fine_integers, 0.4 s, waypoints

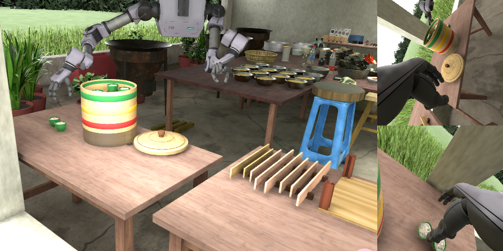R 400 -682 204, 0 1 -100, 63 -78 -1, 80, tips 15 -1 125, 25 94 126, 5 94 126, -11 40 66, -27 37 59. L 536 130 321, 35 0 -94, 0 100 -1, 32, tips 15 -23 124, 23 -70 125, 5 -70 126, -11 -40 66, -27 -37 59. Base. Camera 2208 -431 711, -91 22 -35, 21 98 5
39980,-68151,20434,-29565,-10444,-22,8002,1514,-90,12465,2480,9398,12569,500,9428,12563,-1132,4017,6580,-2698,3730,5942,53563,12996,32126,-58,27830,-78,3224,1492,-2302,12441,2258,-7040,12530,500,-7012,12576,-1133,-4040,6619,-2700,-3741,5940,0,0,0

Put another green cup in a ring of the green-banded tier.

37166,-70373,6725,-29499,-10762,42,8139,1521,-121,12465,2487,9414,12567,500,9444,12564,-1138,4016,6589,-2699,3729,5950,53556,13027,32120,-60,27831,-69,3203,1518,-2345,12429,2273,-7043,12528,500,-6963,12573,-1135,-4039,6629,-2729,-3733,5875,2,6,-1
